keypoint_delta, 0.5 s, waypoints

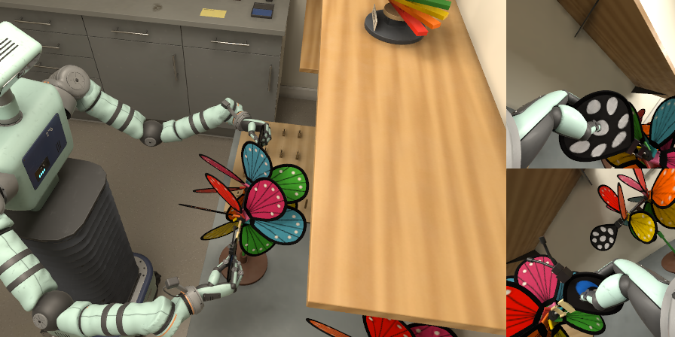R -19 892 487, 30 -3 95, 95 9 -30, 0, tips 13 34 104, 20 42 105, 5 44 104. L 53 894 885, 4 0 -100, -98 17 -4, 0, tips 14 -35 103, 20 -45 105, 5 -42 105. Base. Camera 1994, 3 75 66, 100 -3 0

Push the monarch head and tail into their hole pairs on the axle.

R503500510494499501503500499t513546458i490469477m498474478 L499500490494500500503498500t503457465i492528480m496526477 B500500500
